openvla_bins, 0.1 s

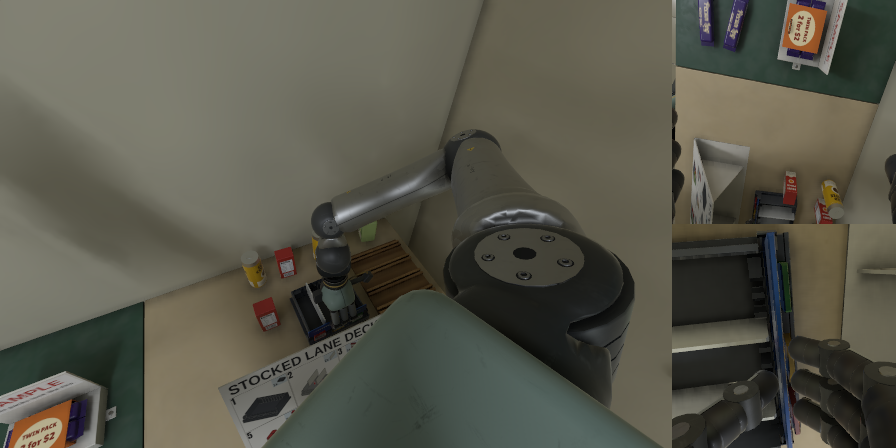R 5 240 749, 5 75 66, 45 57 -68, 7, tips 0 -13 145, 23 12 147, 0 12 147, -23 12 147. L -517 126 266, 0 68 74, -51 -63 58, 126, tips 0 76 145, 23 -74 147, 0 -74 147, -23 -74 147. Base. Head -46 47. Camera 799, 0 -68 -74

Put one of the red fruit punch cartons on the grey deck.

122 119 120 128 128 128 45 128 128 128 128 128 128 128 128 128 128 128 128 128 128 128 128 128 128 255 128 128 128 128 128 128 128 128 128 128 128 128 128 128 128 128 128
